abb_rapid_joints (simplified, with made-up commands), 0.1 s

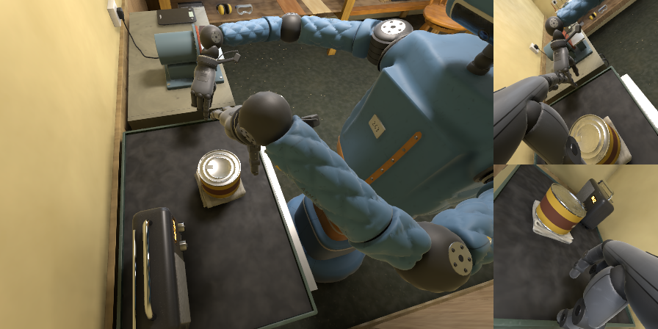R joints 76 51 -65 73 107 -64 -54, 608 -302 82, 13 8 -99, 42 90 13, 31, tips 17 14 124, 26 79 125, 6 44 75, -13 40 67. L joints 99 14 -70 67 104 -78 -27, 555 -10 243, 0 0 -100, -15 99 0, 96, tips 15 25 116, 33 -138 102, 6 -147 108, -21 -139 102. Torso joints 406. Camera 644 303 670, -17 -51 -84, -97 25 4
T_ROB_R: MoveAbsJ [76.3,51.1,-65.5,72.7,107.4,-63.9,-53.5], v10, fine, tool0;
T_ROB_R: g_MoveTo 31.3;
T_ROB_R: Set_thumb [17.1,13.7,123.8];
T_ROB_R: Set_index [26.5,79.0,125.1];
T_ROB_R: Set_middle [5.6,44.0,75.3];
T_ROB_R: Set_ring [-13.1,40.4,67.1];
T_ROB_L: MoveAbsJ [99.3,14.0,-70.4,66.8,103.5,-78.1,-27.1], v10, fine, tool0;
T_ROB_L: g_MoveTo 96.0;
T_ROB_L: Set_thumb [14.8,25.4,116.3];
T_ROB_L: Set_index [32.7,-137.6,102.0];
T_ROB_L: Set_middle [5.6,-146.8,107.8];
T_ROB_L: Set_ring [-21.2,-138.6,102.3];
Set_torso [406.0];

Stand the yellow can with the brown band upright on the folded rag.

Stop;
